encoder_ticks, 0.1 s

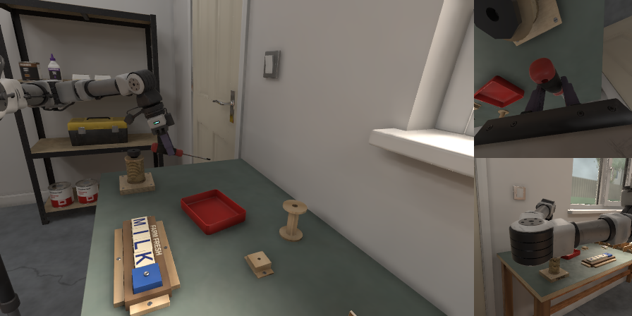R joints -85 84 82 130 99 83 145, 653 111 911, 32 -8 -94, 18 98 -3, 32. Torso joints 613. Base. Camera 527 -677 1170, 40 85 -34, 91 -41 5
1079,3004,2985,3532,3179,2991,3700,32,613,0,0,2048

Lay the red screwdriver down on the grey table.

1033,2918,3074,3528,3340,2858,3783,0,613,0,0,2048
